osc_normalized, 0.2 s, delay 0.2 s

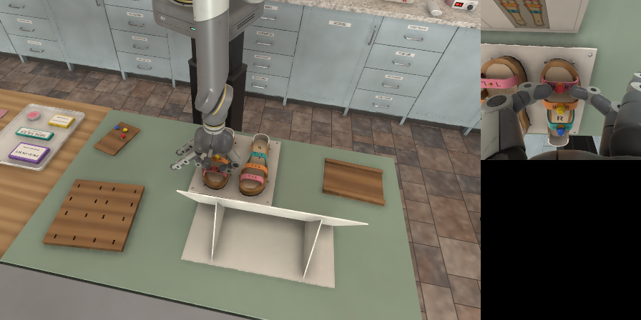R 380 301 73, 0 0 -100, 33 -94 0, 27, tips 0 -27 158, 30 121 160, 0 24 160, -30 123 159. Base. Camera 919 664 847, -59 -30 -75, -51 86 6

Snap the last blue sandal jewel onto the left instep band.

[-0.057, -0.129, 0.108, 0.000, 0.000, 0.000, 0.64, 0.000, 0.000, 0.000, 0.000, -0.006, 0.001, 0.000, 0.000, 0.000, 0.000, 0.000, 0.000, 0.000, 0.000, 0.000]
